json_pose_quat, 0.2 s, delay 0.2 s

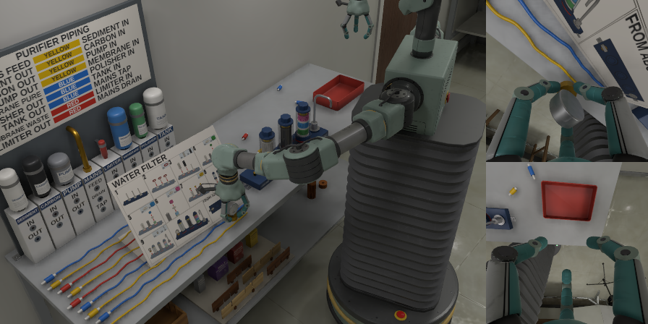R 352 -428 1128, 0 0 -100, -67 -75 0, 70, tips 0 -43 147, 37 21 147, -37 21 146. L 472 499 863, 0 0 -100, 86 -51 0, 25, tips 0 20 146, 18 -10 145, -18 -10 145. Base. Camera -178 1556 2017, 39 -69 -60, -89 -45 -6
{"right": {"position": [0.352, -0.428, 1.128], "rotation": [0.000, 0.935, -0.356, 0.001], "gripper": 0.070, "thumb": [0.000, -0.043, 0.147], "index": [0.037, 0.021, 0.147], "middle": [-0.037, 0.021, 0.146]}, "left": {"position": [0.472, 0.499, 0.863], "rotation": [0.001, -0.868, -0.496, -0.002], "gripper": 0.025, "thumb": [0.000, 0.020, 0.146], "index": [0.018, -0.010, 0.145], "middle": [-0.018, -0.010, 0.145]}, "base": [0.000, 0.000, 0.000]}

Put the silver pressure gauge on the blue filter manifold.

{"right": {"position": [0.352, -0.429, 1.128], "thumb": [0.000, -0.043, 0.146], "index": [0.038, 0.021, 0.146]}, "left": {"position": [0.453, 0.407, 0.908], "rotation": [-0.001, -0.872, -0.489, 0.001], "gripper": 0.010, "thumb": [0.000, 0.001, 0.136], "index": [-0.007, 0.004, 0.130], "middle": [0.006, 0.004, 0.130]}}
